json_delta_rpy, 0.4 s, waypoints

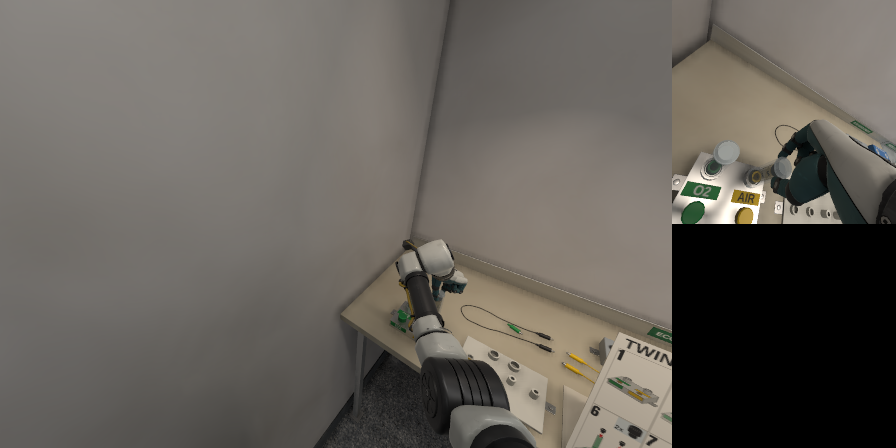R 686 -232 153, -1 1 -100, 67 -74 -1, 13, tips 13 27 125, 18 64 125, 7 45 69, -10 42 62, -22 41 56. Base. Camera 84 9 719, 86 12 -49, 14 -99 0

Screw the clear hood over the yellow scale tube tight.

{"arm": {"position": {"x": -0.2, "y": 0.7, "z": 0.3}, "grip": 0.21, "thumb": {"thumb_x": -0.4, "thumb_y": -4.3, "thumb_z": -0.2}, "index": {"index_x": -1.1, "index_y": 5.8, "index_z": -0.2}, "middle": {"middle_x": 0.0, "middle_y": 0.0, "middle_z": 0.1}, "ring": {"ring_x": 0.0, "ring_y": 0.0, "ring_z": -0.4}, "little": {"little_x": 0.3, "little_y": 0.0, "little_z": -1.3}}, "base": {"forward": 0.0, "left": 0.1, "turn_left": 0.0}}
